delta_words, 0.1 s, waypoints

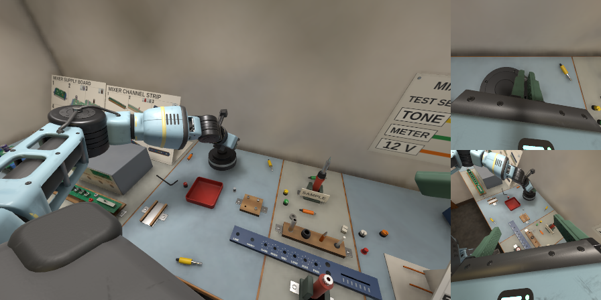R 214 91 131, -39 61 69, 71 -27 65, 110. L 31 430 593, 41 70 59, 81 1 -58, 9. Base. Head 30 38. Camera 537, 0 62 79, 100 0 0

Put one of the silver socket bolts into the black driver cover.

R right 0 tipaway 0 L left 2 down 9 away 17 tipaway 0 close 9 B500500500 E495499
